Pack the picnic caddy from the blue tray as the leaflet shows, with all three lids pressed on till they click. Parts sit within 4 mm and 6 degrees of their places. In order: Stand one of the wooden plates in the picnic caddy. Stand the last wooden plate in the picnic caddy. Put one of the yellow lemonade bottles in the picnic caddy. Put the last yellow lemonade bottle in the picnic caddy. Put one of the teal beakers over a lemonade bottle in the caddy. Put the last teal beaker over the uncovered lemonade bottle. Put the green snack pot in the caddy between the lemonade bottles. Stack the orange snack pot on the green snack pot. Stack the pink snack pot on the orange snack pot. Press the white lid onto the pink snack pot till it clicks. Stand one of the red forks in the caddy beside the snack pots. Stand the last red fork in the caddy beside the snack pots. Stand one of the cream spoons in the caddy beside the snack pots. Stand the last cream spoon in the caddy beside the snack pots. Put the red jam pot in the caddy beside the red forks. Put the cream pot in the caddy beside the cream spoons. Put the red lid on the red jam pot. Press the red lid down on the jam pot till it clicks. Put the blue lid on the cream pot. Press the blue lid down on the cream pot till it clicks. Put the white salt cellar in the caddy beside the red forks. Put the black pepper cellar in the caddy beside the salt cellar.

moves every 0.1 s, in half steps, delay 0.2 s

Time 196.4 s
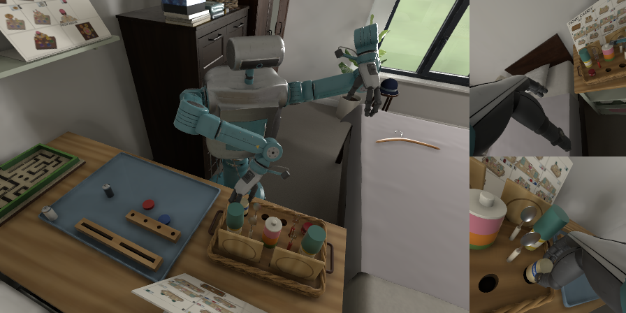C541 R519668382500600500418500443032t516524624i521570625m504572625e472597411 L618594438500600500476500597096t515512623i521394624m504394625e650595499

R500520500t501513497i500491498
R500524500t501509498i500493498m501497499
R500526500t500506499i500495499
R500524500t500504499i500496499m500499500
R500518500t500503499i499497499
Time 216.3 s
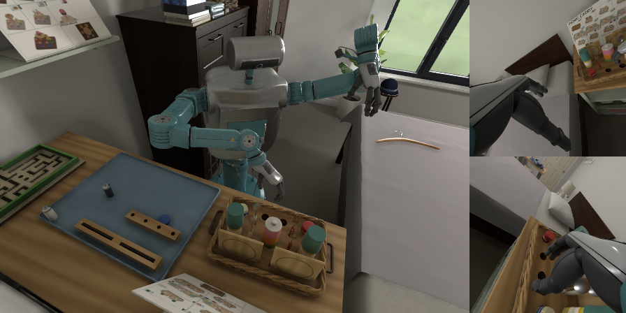C541 R536662393501600499578499437059t515510624i521584625m504584625e441611410 L618594438500600500477500597096t515512623i521394624m504394625e650595499

R394508523502486501500e392508556
R393508514502486501500
R391508505502488501500
R392508497501488503500
R393508487499486502500
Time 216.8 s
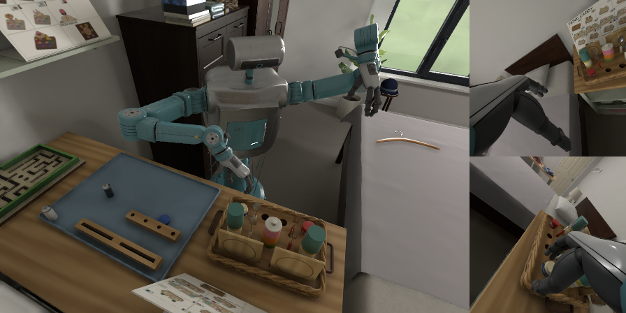C541 R508664400501600500585499448059t515510624i521584625m504584625e412614426 L617594438500600500477500597096t515512623i521394624m504394625e650595499

R394508477500486500500
R396508469502488501500
R398508464501488503500
R400506458499488502500
R401506454499488502500
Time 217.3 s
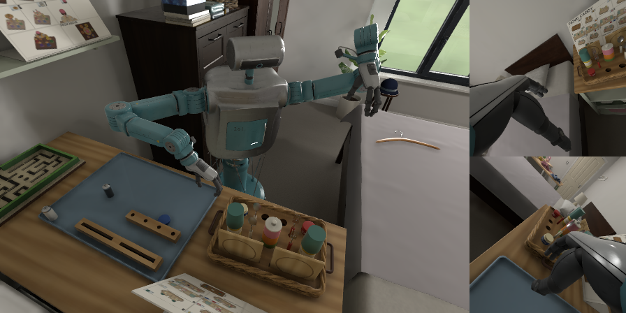C541 R479666394501600500591499458059t515510624i521584625m504584625e397619444 L617594438500600500477500597096t515512623i521394624m504394625e650595499

R404510451499490502500
R409518448499490502500
R417530451499492502500
R429542459499494502500
R452550472e506504487
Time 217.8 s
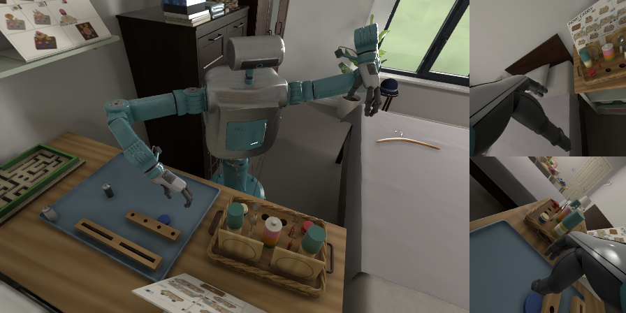C541 R454669381501600500594500467059t515510624i521584625m504584625e395620447 L618594438500600500476500597096t515512623i521394624m504394625e650595499

R473548485499498502500e506502489
R490528493e501498496
Re500498500
hold
R499500502
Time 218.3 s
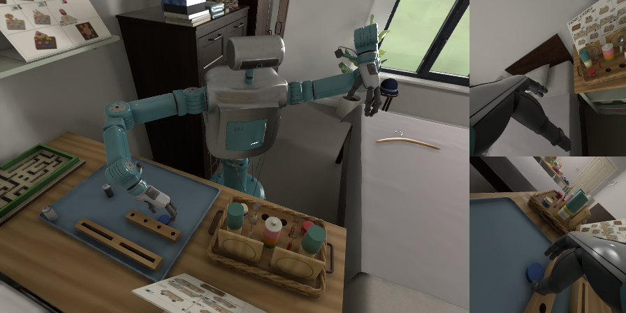C541 R445679376500600500595500469059t515510624i521584625m504584625e396621445 L618594438500600500476500597096t515512623i521394624m504394625e650595499

R499504502t500504500i500497500m500497500
R500518500t500506500i500495500m500495500
R499532502i500495500m500495500
R497536501t500505500i500495500m500495500
R497532501t500504500i500495500m500495500
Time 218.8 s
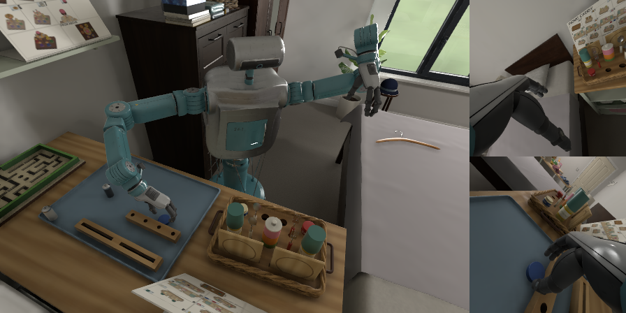C541 R445682376500600500595500469052t515514624i521580625m504580625e396622445 L618594438500600500476500597096t515512623i521394624m504394625e650595499

R500518500t500504500i500495500m500495500
Rt500504500i500495500m500495500
R500500500t500499500i500495500m500495500
Rt500506499i500496499m500498499
Rt502523495i499487497m500494498
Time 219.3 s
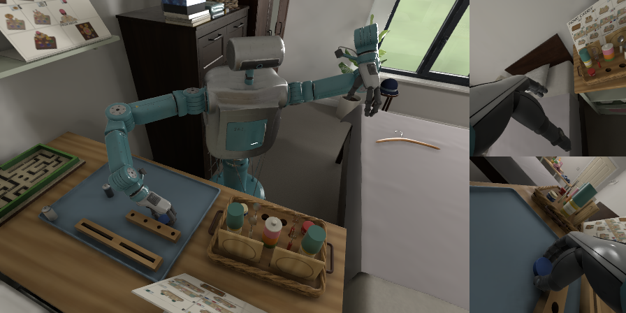C541 R444687376500600500595500469041t515518624i521573625m504574625e397622445 L618594438500600500476500597096t515512623i521394624m504394625e650595499

Rt503538488i499479493m500490496
R500498500t504540485i499476492m501487496
R502486501t504540485i499474491m501485495
R506468502i499473491
R517450507
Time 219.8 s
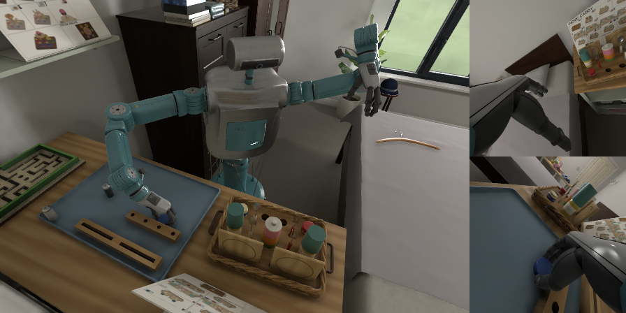C541 R444686376500600500595500469037t515521624i521572625m504573625e397622445 L618594438500600500476500597096t515512623i521394624m504394625e650595499

R533442517500498500500
R554444528
R573452536501496498500
R583464541501494498500
R589474543500494500500
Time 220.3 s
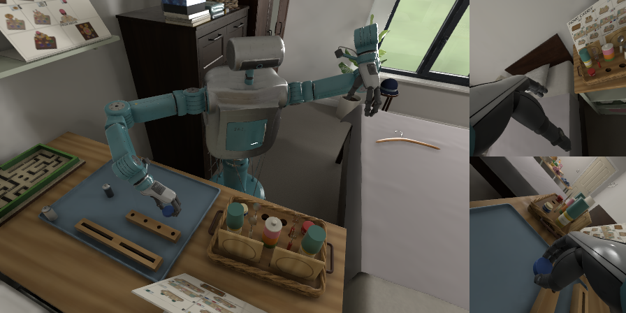C541 R453673381500600500595500470036t515521624i522572625m504573625e396620447 L618594438500600500476500597096t515512623i521394624m504394625e650595499

R594476536500496500500
R596478528501496498500e525484460
R598478516501494498500
R599478506500494500500
R598480495500494500500
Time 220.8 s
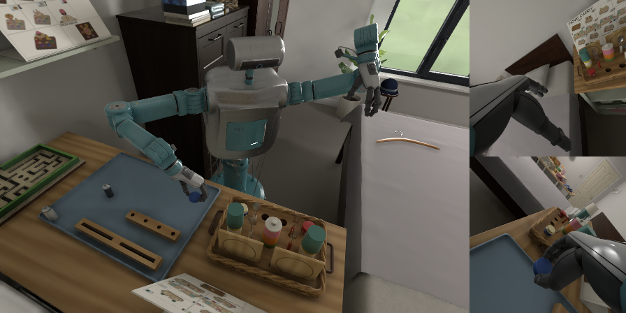C541 R478666390500600500597500475036t515521624i522572625m504573625e401617438 L617594438500600500477500597096t515512623i521394624m504394625e650595499

R597480485501494498500
R597484478501494498500e571482434
R596492474e576482440
R586508473498496499500e573492450
R572524477
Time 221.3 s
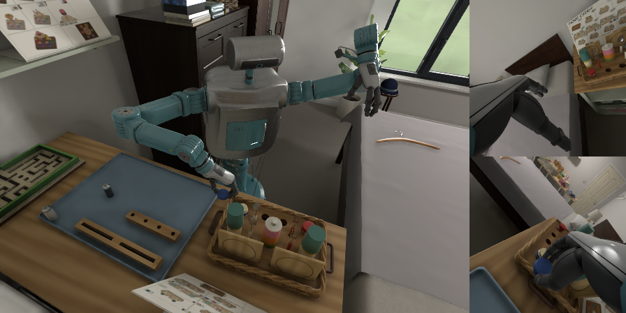C541 R505661387500600501598500480036t515521624i522572625m504573625e419613421 L617594438500600500476500597096t515512623i521394624m504394625e650595499

R547538485
R523540493
R508524496
R502508501
hold
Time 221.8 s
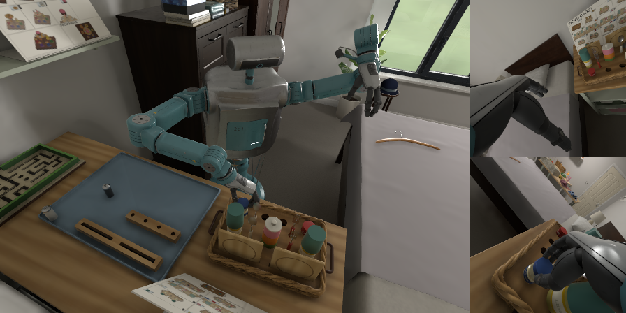C541 R518669383500600500598500482036t515521624i522572625m504573625e429615414 L618594438500600500476500597096t515512623i521394624m504394625e650595499

hold
hold
hold
R492502499499498485500
R485506501495498471500
R482510503494500467500
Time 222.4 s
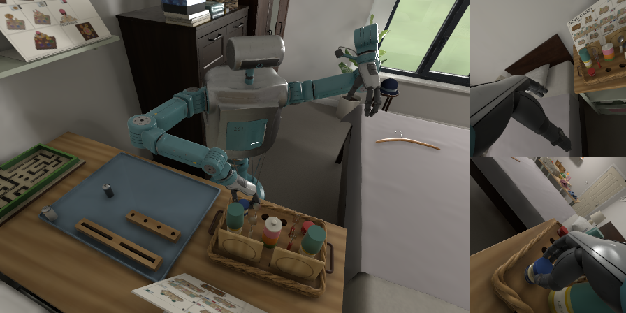C541 R519669383501600499598499482036t515521624i522572625m504573625e427617415 L618594438500600500476500597096t515512623i521394624m504394625e650595499

R487510502495500471500
R494510500497500482500
R500510500
R509504499
R513502500501500503500
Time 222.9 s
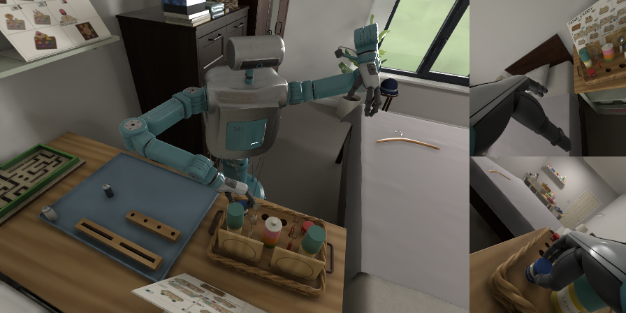C541 R516671383524597496595475483036t515521624i522572625m504572625e419624421 L617594438500600500476500597096t515512623i521394624m504394625e650595499

R511502499502500513500e522480484
R509504499503500524500e533470477
R509504497505500529500e539470475
R505504497506502527500e541474477
R501504498504500520500
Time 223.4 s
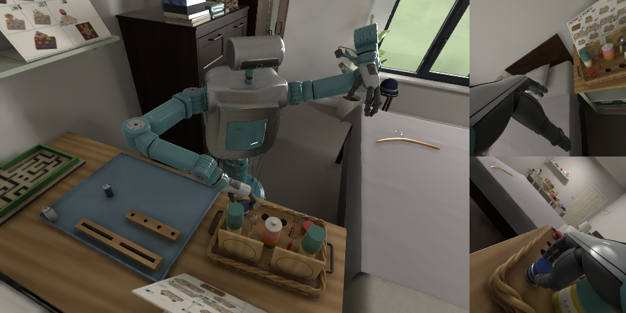C541 R518672383513599497598487482036t515521624i522572625m504572625e426619416 L618594438500600500476500597096t515512623i521394624m504394625e650595499

R497504501501500511500
R497504501501500504500
hold
hold
Rt503531490i498480494m501489497
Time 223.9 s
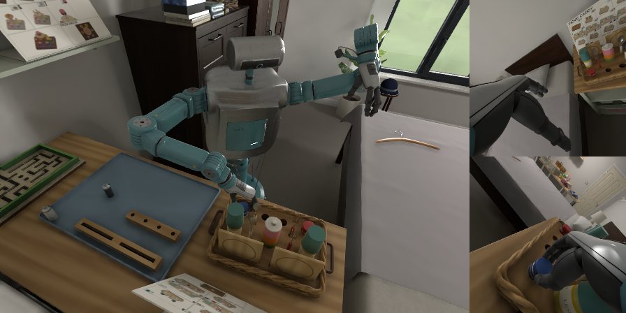C541 R518673383500600500598500482036t515521624i522572625m504572625e429617414 L617594438500600500476500597096t515512623i521394624m504394625e650595499

R500498500t501511498i499493499m500496499
Rt500499500i500501500m500501500
Rt500499500i501501500m500501500
R500498500t500499500i501501500m500502500
Rt500499500i500502500m500502500
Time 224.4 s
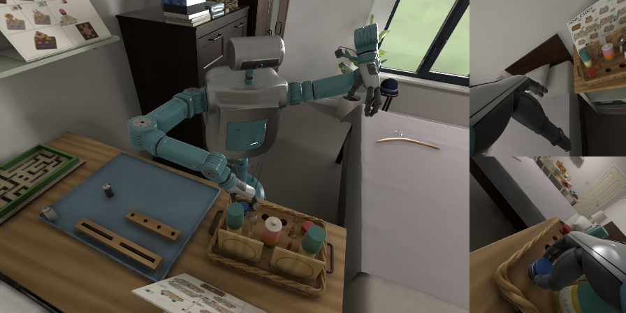C541 R518673383500600500598500482041t515518624i522574625m504574625e429617414 L618594438500600500476500597096t515512623i521394624m504394625e650595499

R500496500t500494500i500505500m500505500
R501494498t500493500i499507500m500506500
R503488499t500496500i499504500m500503500
R509482499
R523486495t500501500
